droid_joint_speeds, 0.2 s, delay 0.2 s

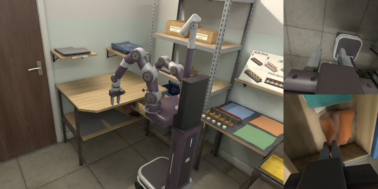R joints -3 52 12 91 2 37 92, 448 -161 789, -20 1 -98, -98 0 20, 10. L joints 27 14 12 121 2 31 -29, 353 331 950, 4 0 -100, 0 -100 0, 45. Torso joints 676. Base. Camera -908 1113 1744, 69 -58 -43, -62 -78 6

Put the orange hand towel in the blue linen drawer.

[0.00, 0.15, -0.01, -0.17, -0.03, -0.11, 0.03, 0.94, 0.00, 0.00, 0.00, 0.00, 0.00, 0.00, 0.00, 0.52, 0.000, 0.000, 0.000, 0.00]
